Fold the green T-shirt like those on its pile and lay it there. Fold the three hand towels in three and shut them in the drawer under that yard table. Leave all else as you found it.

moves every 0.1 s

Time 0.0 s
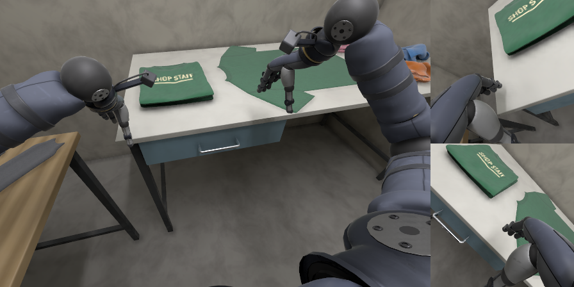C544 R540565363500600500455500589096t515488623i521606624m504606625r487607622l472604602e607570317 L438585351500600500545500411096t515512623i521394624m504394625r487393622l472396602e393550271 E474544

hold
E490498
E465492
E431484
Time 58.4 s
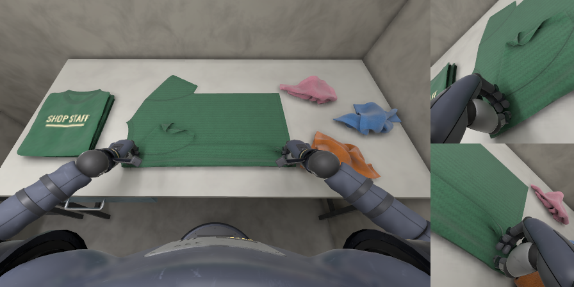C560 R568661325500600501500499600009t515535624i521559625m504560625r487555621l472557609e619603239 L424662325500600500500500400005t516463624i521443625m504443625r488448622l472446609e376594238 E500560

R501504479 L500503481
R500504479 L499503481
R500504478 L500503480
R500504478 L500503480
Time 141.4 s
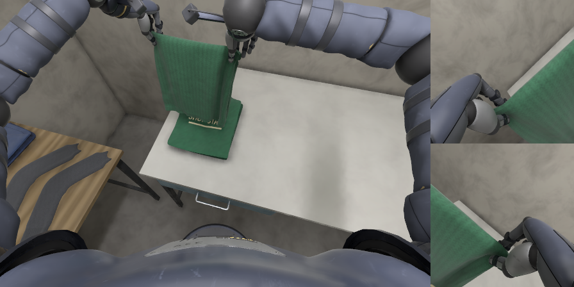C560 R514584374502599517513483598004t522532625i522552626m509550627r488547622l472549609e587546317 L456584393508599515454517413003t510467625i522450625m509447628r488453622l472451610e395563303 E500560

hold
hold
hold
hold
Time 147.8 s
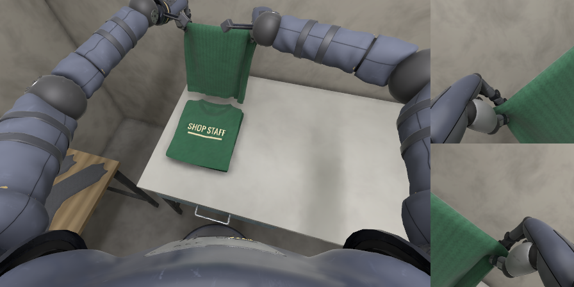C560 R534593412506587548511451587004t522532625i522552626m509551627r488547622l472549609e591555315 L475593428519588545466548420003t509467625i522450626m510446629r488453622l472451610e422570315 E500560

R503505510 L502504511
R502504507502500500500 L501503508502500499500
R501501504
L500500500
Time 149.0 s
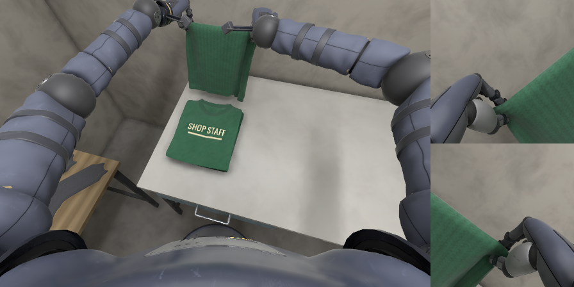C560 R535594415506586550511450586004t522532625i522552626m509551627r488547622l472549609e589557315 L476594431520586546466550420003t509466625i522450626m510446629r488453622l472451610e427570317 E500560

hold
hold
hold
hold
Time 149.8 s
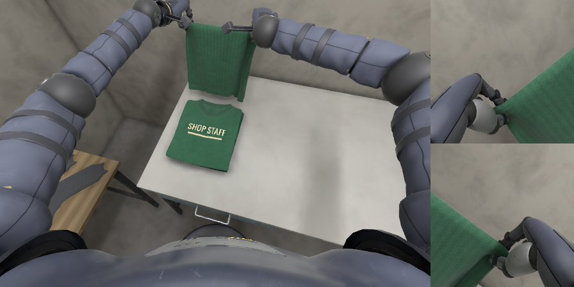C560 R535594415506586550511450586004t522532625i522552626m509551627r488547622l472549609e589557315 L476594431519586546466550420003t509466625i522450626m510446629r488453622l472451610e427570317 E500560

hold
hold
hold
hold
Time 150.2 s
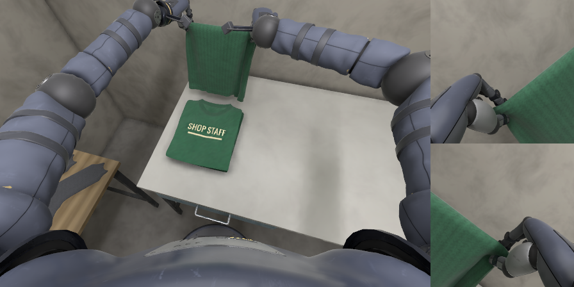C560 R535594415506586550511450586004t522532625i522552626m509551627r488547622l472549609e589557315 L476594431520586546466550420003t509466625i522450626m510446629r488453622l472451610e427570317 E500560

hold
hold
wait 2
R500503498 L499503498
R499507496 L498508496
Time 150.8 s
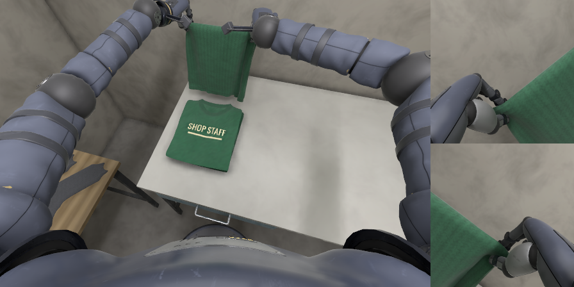C560 R535595415506586550511450586004t522532625i522552626m509551627r488547622l472549609e589557315 L476595431520586546466550420003t509466625i522450626m510446629r488453622l472451610e427570316 E500560

R498512493 L497512494
R498515491 L497515491
R497517488 L497517488
R496516486500499500500e505506497 L496517486e484511492
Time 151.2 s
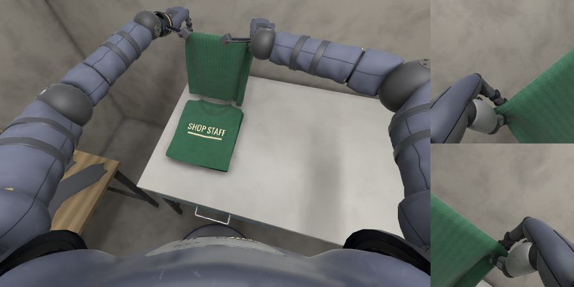C560 R534601411506586550511450586004t522532625i522552626m509551627r488547622l472549609e590561314 L475601427519586546466550420003t509466625i522450626m510446629r488453622l472451610e423575314 E500560

R496516483501499500500e505507497 L495515484
R496514482e507508495 L494514481501500499500
R495513481502500500500e505508496 L494513480
R495512480 L494512480501500499500
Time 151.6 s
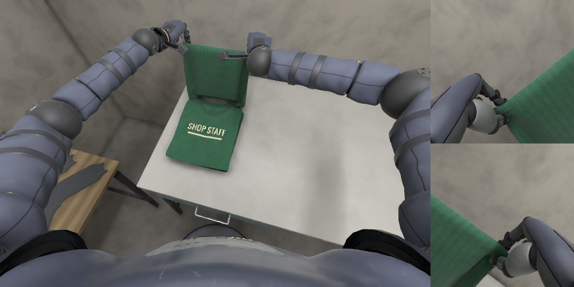C560 R532608404506585552510448585004t522532625i522552626m509551627r488547622l472549609e592564313 L473608419520586547467551421003t509466625i522450626m510446629r488453622l472451610e415581308 E500560

R495512479501500500500 L495512480502500499500
R495511480502500500500 L495512480
R495512480 L494512480502501499500
R495513481502500500500 L494512480
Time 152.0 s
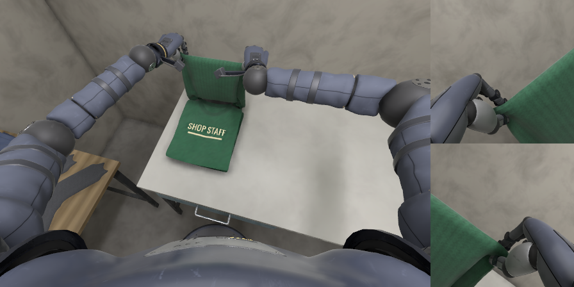C560 R529613395506584554510446584004t522532625i522552626m509551627r488547622l472549609e594568311 L470613411521584550467554423003t509466625i522450626m510446629r488453622l472451610e408589301 E500560

R495514481e501508497 L494513481501500499500
R495514481502500500500e500507498 L495514482502500499500
R495514482 L495515482502500499500
R495515482502500499500 L495515482502500499500
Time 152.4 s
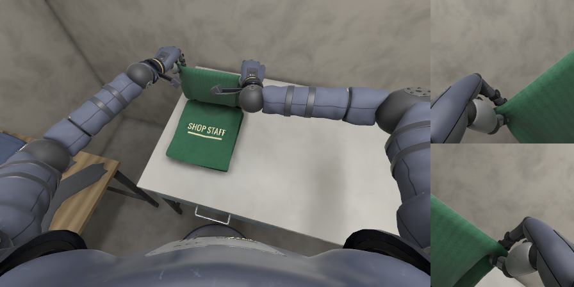C560 R527619387506583556510444582004t522533625i522552626m509551627r488547622l472549609e594572310 L468619402522583552468556424003t509466625i522450626m510446629r488453622l472451610e404596293 E500560

R495515482502500499500 L495515482
R496515482502500500500 L495515482502500499500
R496515482502500500500 L495515482
R496515482502500500500 L495516482502500499500
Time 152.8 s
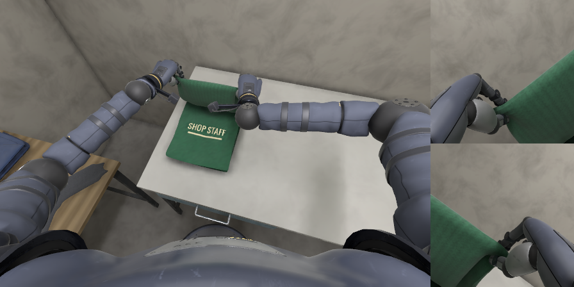C560 R525626379507581559510441580004t522533625i522552626m509551627r488547622l472549609e594578308 L466626394523581554469559425003t509466625i522450626m510446629r488453622l472451610e402603284 E500560

R495515482502500500500e496509498 L495515483
R495516482502500499500 L495515483502501499500
R495515483502500499500 L495515483502501499500
R495515482502500500500 L495516482502500499500
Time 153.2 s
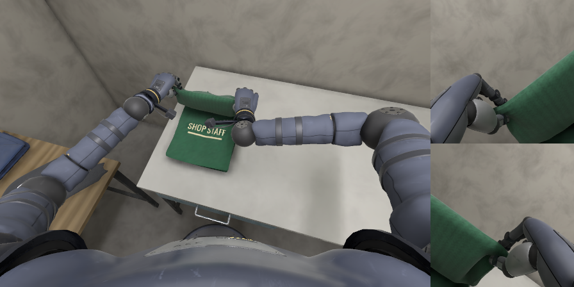C560 R523633371507579561509439578004t522533625i522552626m509551627r488547622l472549609e592583306 L464633387524579556469561427003t509466625i522450626m510446629r488453622l472451610e401608275 E500560

R496515482503500500500 L495515482502500499500
R496516482503500500500 L495515482502500499500
R496516483502500500500 L495516483503500499500
R495515483502500499500e493510497 L495516483503500499500
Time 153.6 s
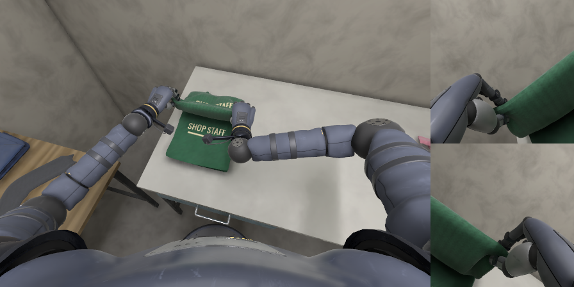C560 R521639363507577564509436576004t522533625i522552626m509551627r488547622l472549609e590589304 L462639379525577559470564429003t509466625i522450626m510446629r488453622l472451610e401614265 E500560

R495515482503500499500e492510497 L495516482503500499500
R496516482503500500500 L495516482503500499500
R496516482503500500500 L495516482502500499500
R495515482503500500500 L495515483502500499500
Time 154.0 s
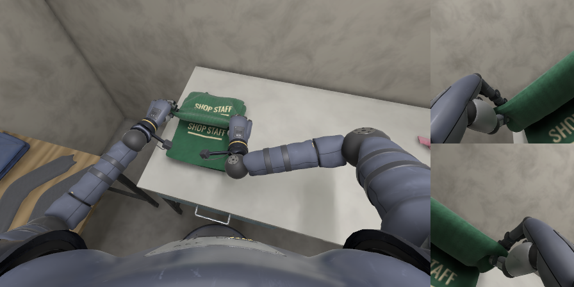C560 R519646356508574567509432573004t522533625i522552626m509551627r488547622l472549609e586595302 L460647371526574562471567432003t509466625i522450626m510446629r488453622l472451610e404619255 E500560

R495515483503500500500 L495515483503500498500
R496516482503500499500 L495516482
R495516482503500499500e491512495 L495516482503500499500
R496515482503500500500e490511495 L495515482504501499500
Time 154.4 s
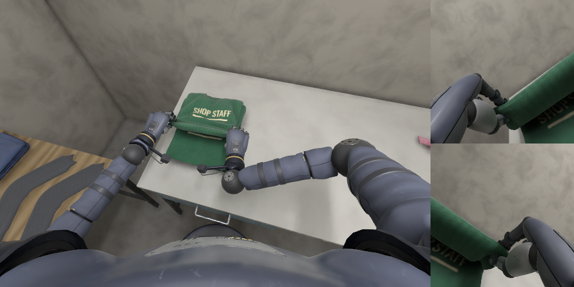C560 R517653348508570571508429570004t522533625i522552626m509551628r488547622l472549609e583601299 L458653364527571565473571435003t509466624i522450626m510446629r488453622l472451610e407622245 E500560

R495515482503500500500 L495515482504501498500
R495515482504500499500 L494515482504500498500
R495515481505500499500e492517485 L495515481503500498500
R496515481504500500500e494520481 L495514482503500498500
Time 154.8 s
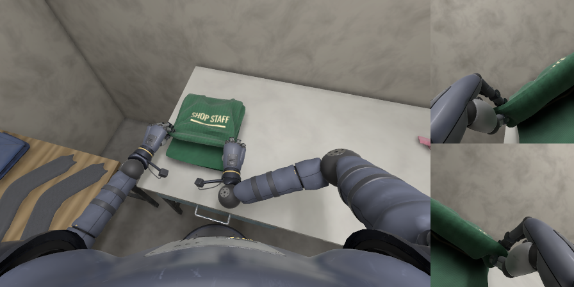C560 R515660340509566575508425566004t522533625i522552626m509551628r488547622l472549609e578608294 L456660356529566569474575439003t509466624i522450626m510446629r488453622l472451610e410624237 E500560

R496513483504500500500e496519479 L495514484504500499500
R496511485503500499500e496517480 L496512485504500499500
R497510488502500499500e497513483 L497510488502500499500
R498507492502500500500e498509488 L498507492501500499500
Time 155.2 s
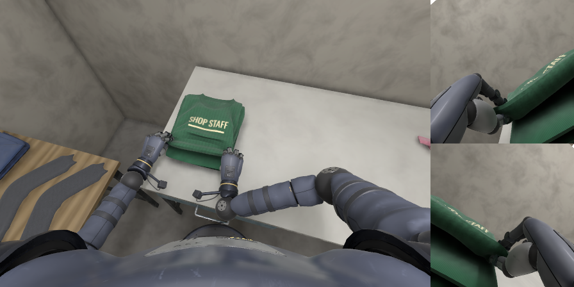C560 R513665334510563577507422562004t522533625i522552626m509551628r488547622l472549609e576615285 L454665349530562572476578442003t509466624i522450626m510446629r488453622l472451610e413625231 E500560

R499503496e499504494 L498503496
L499501499
hold
hold
R500500499
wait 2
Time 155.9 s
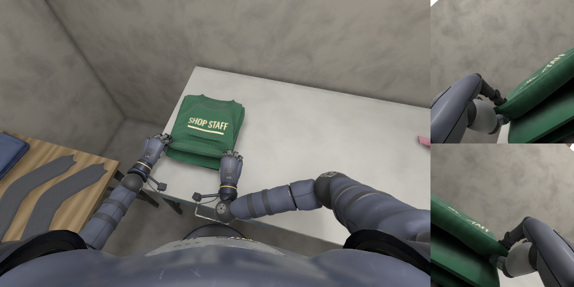C560 R512666333509562578508421561004t522533625i522552626m509551628r488547622l472549609e576616284 L454666348530562572476578443003t509466624i522450626m510446629r488453622l472451610e414625230 E500560

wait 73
R500501498501500500500 L499501498501501500500
R500502496e501505492 L499501495502501499500
R499502493502500500500e501507489 L498502493502500499500
R498502491e499507489 L497502491502500499500
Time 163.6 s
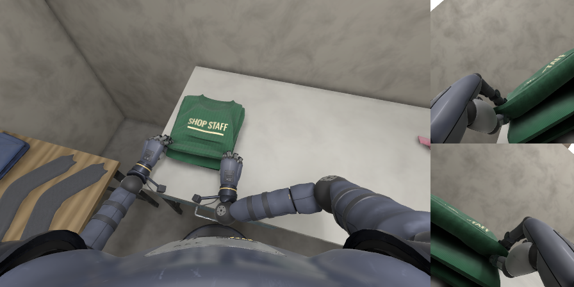C560 R512666331510560579508420560004t522533625i522553626m509551628r488547622l472549609e576618281 L453666347531560573476580444003t509466625i522450626m510446629r488453622l472451610e414625229 E500560

R497502490502499500500e498507489 L497502490502500499500
R497502491502499499500e498506489 L497503491502500499500
R498502493502500499500e498506490 L498503493
R499502494e499505491 L498502495501501500500
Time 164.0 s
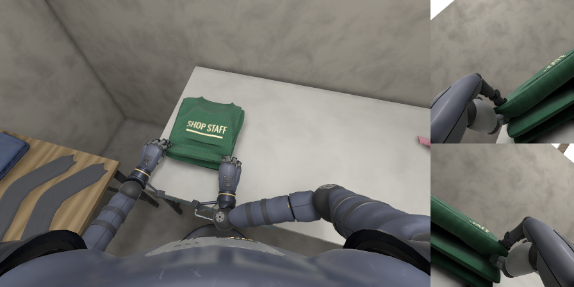C560 R511667328510558581507418558004t522533625i522553626m509551628r488547622l472549609e575621276 L452667343532558575478582447003t509466625i522449626m510446629r488453622l472451610e415625226 E500560

R500502496501500500500 L499501497
Rt498534485
R500501500 L500501500500500500500
hold
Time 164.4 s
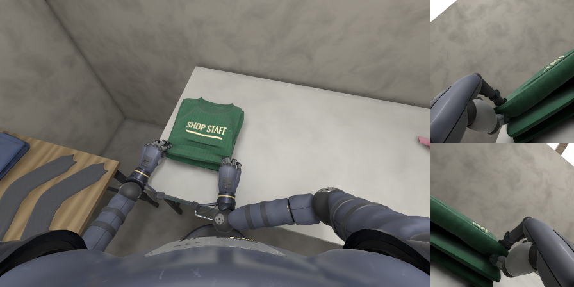C560 R511667327510557582507418557004t522533625i522553626m509551628r488547622l472549609e575621275 L452667343532557575477582447003t509466625i522449626m510446629r488453622l472451610e415625226 E500560

hold
hold
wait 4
R500500500t499534485i497481492m496487493
R500499500t498526490i498487495m496492495r499505501l499504501 L500499500t508474490i498512495m495512493r499495500l499495500
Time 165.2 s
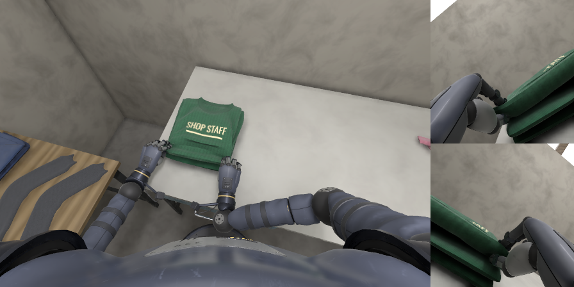C560 R511667327510557581507418557004t522534625i522554627m506551628r488547622l472549609e575621275 L452667343532557575477582447003t509466625i522449626m510446629r488453622l472451610e415625226 E500560

Rt495508496i499504499m497505497r500510500l499514501 Lt506493497i499495500m494498496r499488500l498486501
R501498500t493493499i499513499m499516498r499520501l500521501 L499499500t506508500i499484500m497490497r499480500l499479500
Rt493489500i499515500r500515500 L499499500t505511500i499484499m498487497r500486500l501482500
R500498500t495488500i499513498m499514498r501508499l501509499e502502495 L500498500t504512500i498485498m499487498r501492499l502491499
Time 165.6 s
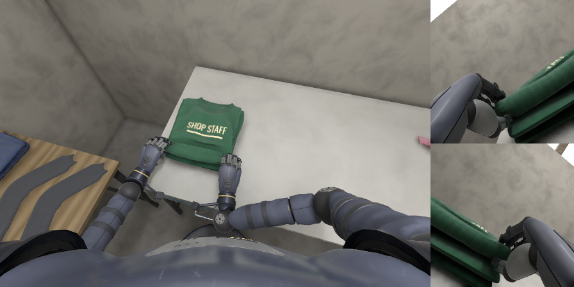C560 R511667327510557581507418557023t516529624i521567626m504566626r487565622l472569610e575621275 L452667342532557575477582448022t515471624i522434626m505434625r487435622l472430610e414624226 E500560

Rt497490500i500506499m500507499r501506499l501504499e503504492 L500498499500499500500t502510500i499493499m499493499r501494500l501496499
R500500499t498492500i500501499m500502500 Lt502508500i499499500m500498500
R500499499t498493501 Lt501507501
Rt500497501i500501500m500501500r500499500l500498500 L500500500t500498500i500499500m500499500r500502500l500502500
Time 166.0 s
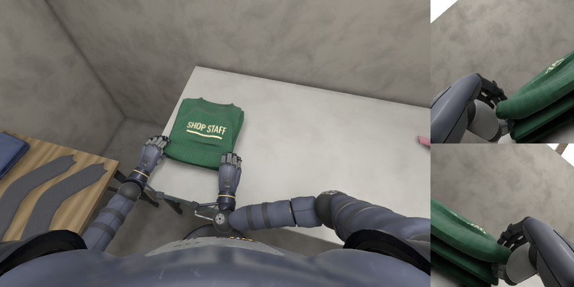C560 R511666326510557581507418557032t514523624i521570625m504570625r488570621l472572609e576622273 L452666342531557576478582447031t516477624i520430625m504430625r488431622l472428609e415624225 E500560

Rt501506500i500498500m500501500r500497500l500497500 L500500500t499491499i500501499m500501499l500503500
Rt502512498i500496499m500499499 Lt500485498i500504499m500502500
Rt502515497i500494499m500497499 Lt500485497i500506499m500503499
Rt501510498i500495499r500498500l500498500 Ll500501500
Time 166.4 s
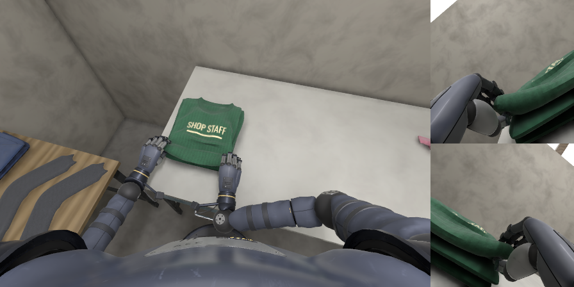C560 R511666326510557581507418557017t516535622i521566624m504569624r488567621l472569609e576622273 L452666342531557576478582447014t516462622i521434624m504432624r488433622l472431609e414624225 E500560

Rt500503500i500498500m500498500 Lt500498500m500502500r500502500l500502500
Rt500498501r500497500l500497500 Lt500503501i500500501
Rt500496502i500501501m500499501 Lt499505502i500499501m500500501r500502500l500502500
Rt500496501r500498500l500498500 Lm500500501r500502500l500502500
Rr500498500l500498500 Lt499503501r500502500l500502500
Rm500499500l500498500 Lt500502501m500501500r500502500l500502500
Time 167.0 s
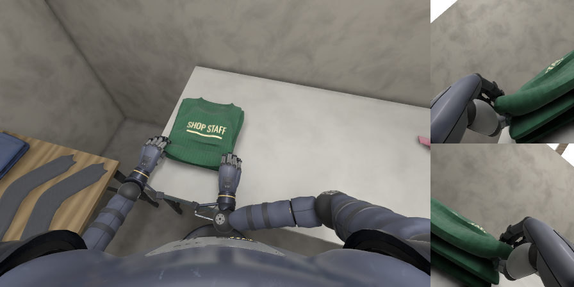C560 R511666326510557581507418557020t515532623i521566625m504567625r488563621l472565609e576622273 L452666342532557576478582447018t515466623i521434625m504433625r488437622l472435609e415624225 E500560

Rt500499500 Lt500502501
Li500499500
Rt500499501 Lr500501500l500501500
hold
L500500499
R499500498499500500500r500499500l500499500 L500500497t500501500
R498500495 L499500495
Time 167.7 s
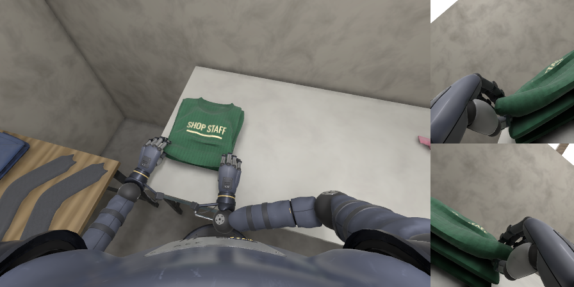C560 R511666326510558581507418558021t515530624i521566625m504567625r488562621l472563609e576622273 L452666341532557576478582447020t515469624i521433625m504433625r488438622l472436609e415624224 E500560

R498500492498500500500 L498500492499500500500
R497500489498500501500 L497500490498500500500
R497500488498500501500 L497500488498500501500
R496499487497500500500e500505487 L497500487497500501500
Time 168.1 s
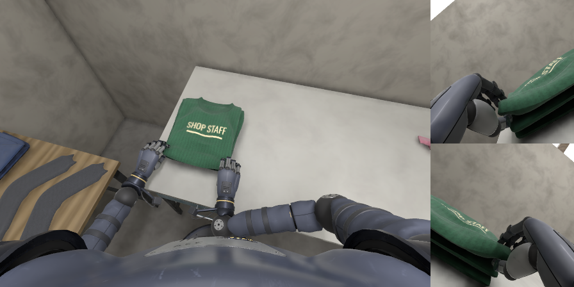C560 R509666321509561579507420560021t515530624i521566625m504567625r488561621l472563609e576623271 L451666337531560574477580445021t515469624i521433625m504433625r488438622l472436609e413623220 E500560

R496499487496500500500e502505484 L497499487496500502500
R497498487494500501500e504504487 L497498487495500502500
R497495488492500501500 L497496488493500503500
R497494490491500501500 L497493490491500504500
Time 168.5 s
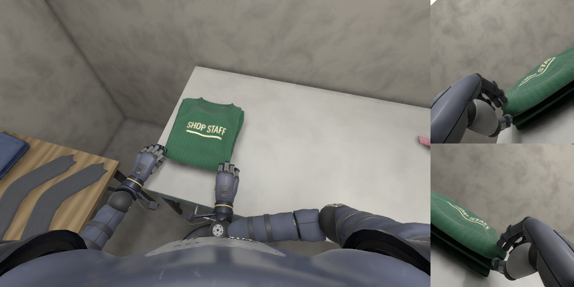C560 R508665315509569572508427568021t515530624i521566625m504567625r488561621l472563609e578624266 L449665331528568568474574437021t515469624i521433625m504433625r488438622l472436609e409619215 E500560

R497493492491500501500t500494500i500503500m500503500r500509500l500509500 L497492491491501504500t500507500i500498500m500497500r500492500l500492500
R498492493492500501500 L498493492493501503500
R498494494494500501500 L499494494495500502500t500505500
R499496496496500501500 L500495496496500501500
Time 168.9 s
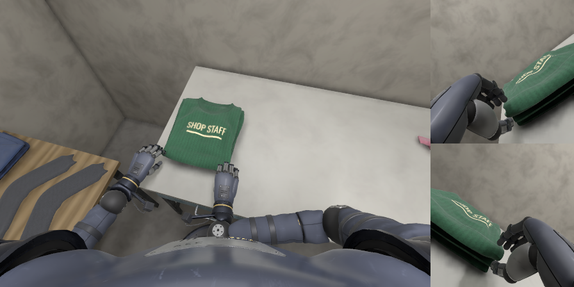C560 R507662312508576564509435576030t515525624i521569625m504570625r488570621l472571609e580624265 L448662327526575560471566431029t515475624i521431625m504431625r488431622l472429609e402615213 E500560

hold
R500499500
hold
hold
R503497500498500500500 L497495501498500502500t500506500i500495500m500495500r500494500l500494500
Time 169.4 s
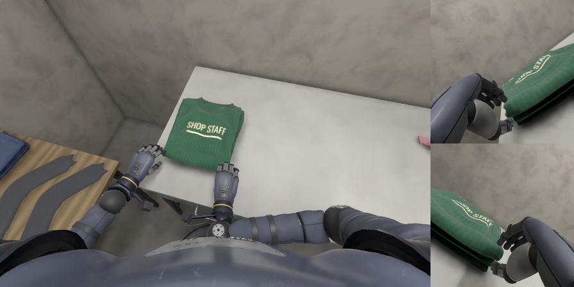C560 R507662312507577564509436576030t515525624i521569625m504570625r488570621l472572609e580624265 L448662327526576560471565430030t515475624i521431625m504431625r488430622l472428609e401614213 E500560

R507493501495500500500 L495490502495500503500t500514500i500486500m500486500r500486500l501488500
R512488503493499501500 L494485503492500504500t500521500i500479500m500481500r500484501l500480499
R516485504491499501500 L493481503490501504500t500525500i500475500m500476500r500478500l500478496
R519482505490499501500e525486507 L494478503488501505500t501522499i500479499m500477500r500479500l500481493
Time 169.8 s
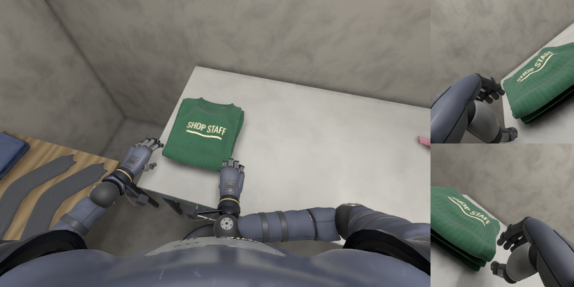C560 R512657312506583555509444583030t515525624i521569625m504570625r488570621l472572609e587621266 L445656328522583550467555423071t515496625i521409626m504411626r488412623l472407608e391608218 E500560

R522480506489499501500e527484509 L495477504486501506500t501515499m500483500r500484499l500490495
R524479507488499501500e528482508 L496478503486501507500t500509499r500491499l500493496
R525478508488498501500 L497480502487502506500t500504499i500497499r500494499e472469536
R528476511490498501500 L500481502493504503500i500497500e479473527
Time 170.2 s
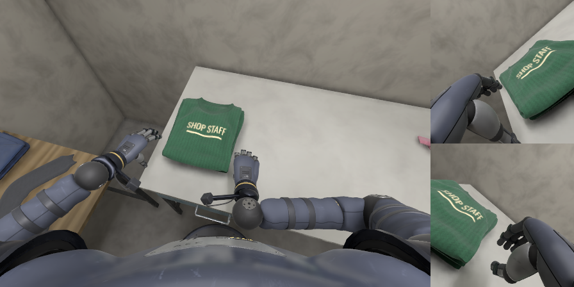C560 R522648315504592540508460591030t515525624i521569625m504570625r488570621l472572609e600613269 L443647328514594532461535415096t515512623i521397624m504394626r488395622l473398604e377595232 E500560

R531475513493498500500 L503482502499505500500r500498500e486480516
R532475515495498500500 L507483503503506498500e491486511
R532476517495498500500 L509484505504507497500e495490510
R533478519495498500500 L511486507504507497500
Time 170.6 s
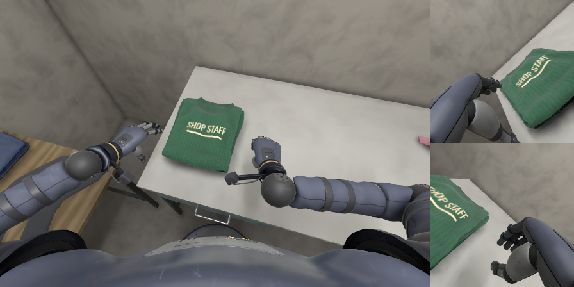C560 R536638321502595531505469595030t515525624i521569625m504570625r488570621l472572609e614600271 L446639330519593532454537419096t515512623i521394624m504394626r488393622l473397603e372588238 E500560

R533478520496499500500 L513488508504506498500
R533477520496499500500 L514489509504506498500
R532477519496498500500 L516489509503507497500
R532477518496498500500 L516490509503506497500
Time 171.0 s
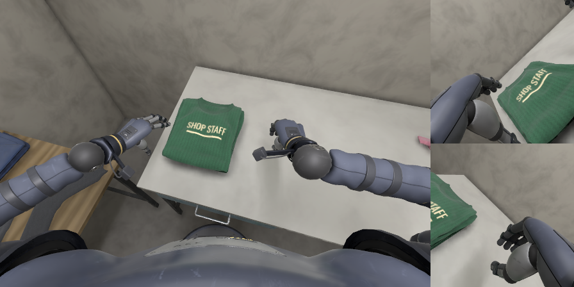C560 R550628330502597525502475597030t515525624i521569625m504570625r488570621l472572609e626584269 L453634334525590535448543426096t515513623i521394624m504394626r488393622l473397603e372588244 E500560

R533476517496498501500 L516492509504506497500
R533475515495498501500 L515494509504506497500
R532474513495499500500 L515495509504507497500
R532473511497499500500 L515497508506507494500
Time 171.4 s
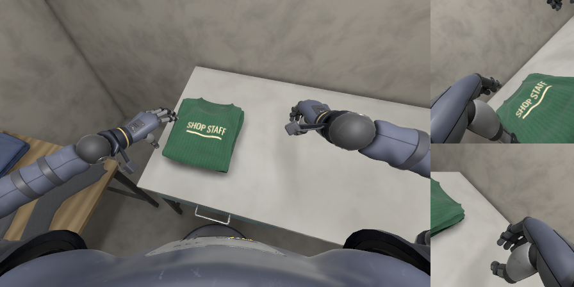C560 R565617336500598518500482598030t515525624i521569625m504570625r488570621l472572609e634568262 L460631338532587537443549435096t515513623i521394624m504394626r488393622l472397603e373588251 E500560

R531473509498500500500 L513499509508507491500
R531472508498500500500 L513499508508508490500
R530471507497500500500 L513499509508508490500
R531471506 L513500510508507490500
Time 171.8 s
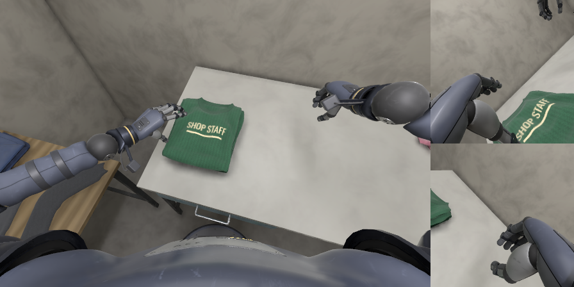C560 R578604340500599514500486599030t515525624i521569625m504570625r488570621l472572609e638557254 L467630342549576543444565448096t515513623i521394624m504394626r488393622l472397603e374587258 E500560

R531470506498500500500 L514500510508507489500
R530469504498500500500 L515500509508508489500
R529469503498500500500 L514501509508508490500
R527472502498500500500 L513501509508507491500
